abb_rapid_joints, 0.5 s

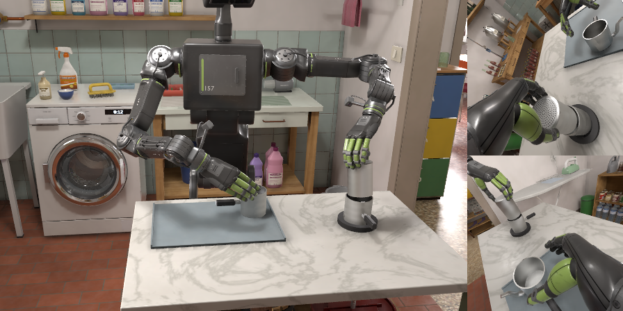R joints 38 17 -44 86 79 -63 11, 444 71 121, -49 56 -67, 75 66 0, 96, tips 15 -9 124, 21 102 125, 4 103 125, -13 103 122, -27 99 105. L joints 46 88 -51 103 106 -49 -44, 445 412 198, 15 9 -98, -66 75 -4, 66, tips 15 -7 124, 21 -86 126, 4 -89 126, -13 -84 122, -28 -85 109. Torso joints 463. Base. Camera 1749 23 683, -94 1 -34, 1 100 2
T_ROB_R: MoveAbsJ [38.0,16.6,-43.7,86.0,79.4,-62.8,11.4], vmax, fine, tool0;
T_ROB_R: g_MoveTo 96.0;
T_ROB_R: Set_thumb [14.6,-8.8,123.9];
T_ROB_R: Set_index [21.0,102.2,125.0];
T_ROB_R: Set_middle [4.0,102.8,124.9];
T_ROB_R: Set_ring [-12.8,103.4,121.7];
T_ROB_R: Set_little [-27.3,98.8,105.1];
T_ROB_L: MoveAbsJ [46.4,88.2,-51.0,103.4,105.8,-48.9,-44.4], vmax, fine, tool0;
T_ROB_L: g_MoveTo 65.6;
T_ROB_L: Set_thumb [14.9,-7.1,124.4];
T_ROB_L: Set_index [21.5,-86.4,125.5];
T_ROB_L: Set_middle [4.0,-89.0,125.6];
T_ROB_L: Set_ring [-12.5,-84.1,121.5];
T_ROB_L: Set_little [-27.8,-84.5,109.1];
Set_torso [462.8];
Set_base [0.0,0.0,0.0];

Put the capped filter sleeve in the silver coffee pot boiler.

T_ROB_R: MoveAbsJ [38.1,16.6,-43.7,85.9,79.4,-62.8,11.4], vmax, fine, tool0;
T_ROB_R: g_MoveTo 95.5;
T_ROB_R: Set_thumb [14.7,-8.6,124.0];
T_ROB_R: Set_index [21.0,101.7,125.1];
T_ROB_R: Set_middle [4.0,102.4,124.9];
T_ROB_R: Set_ring [-12.7,102.8,121.7];
T_ROB_R: Set_little [-28.0,102.1,103.1];
T_ROB_L: MoveAbsJ [45.7,86.2,-51.5,100.6,106.7,-50.1,-45.5], vmax, fine, tool0;
T_ROB_L: g_MoveTo 50.9;
T_ROB_L: Set_thumb [17.9,-40.1,119.4];
T_ROB_L: Set_index [20.9,-70.8,124.4];
T_ROB_L: Set_middle [4.3,-77.6,123.9];
T_ROB_L: Set_ring [-11.9,-80.8,121.3];
Set_base [0.0,0.1,0.0];
